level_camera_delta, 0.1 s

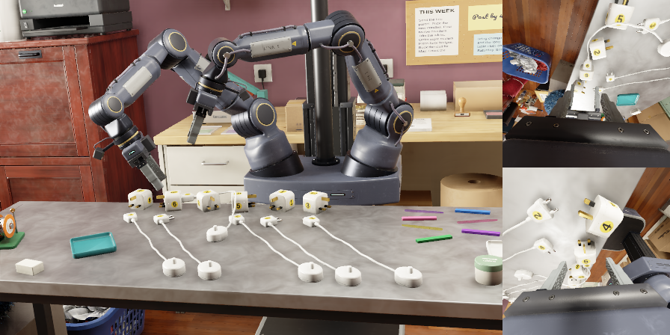R -267 446 1595, 50 87 3, -6 0 100, 74. L -173 336 1600, -42 91 -3, 7 0 -100, 56. Camera 526, -2 26 97, 100 7 0

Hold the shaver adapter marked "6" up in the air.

R505507500 L500500500
